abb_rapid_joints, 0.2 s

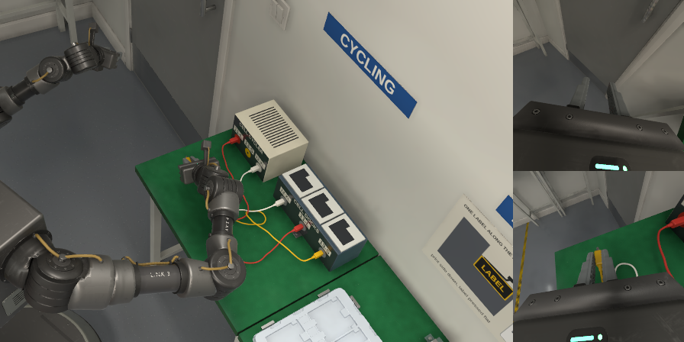R joints 63 38 -66 87 -42 -1 -116, 662 -131 76, 41 71 -57, 86 -51 0, 13. L joints 48 19 -27 88 -10 -79 -132, 770 284 170, 80 23 -55, 27 -96 0, 34. Torso joints 680. Base. Camera -216 -777 1486, 55 27 -79, 59 -80 14
T_ROB_R: MoveAbsJ [62.6,38.2,-66.0,86.9,-42.3,-0.9,-115.6], vmax, fine, tool0;
T_ROB_R: g_MoveTo 12.7;
T_ROB_L: MoveAbsJ [48.5,18.8,-27.5,88.1,-10.0,-79.5,-131.7], vmax, fine, tool0;
T_ROB_L: g_MoveTo 33.7;
Set_torso [679.6];
Set_base [0.0,0.0,0.0];

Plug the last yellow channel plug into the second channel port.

T_ROB_R: MoveAbsJ [60.9,38.9,-64.4,90.0,-39.2,-10.5,-109.8], vmax, fine, tool0;
T_ROB_R: g_MoveTo 0.0;
Set_base [0.1,0.0,0.0];
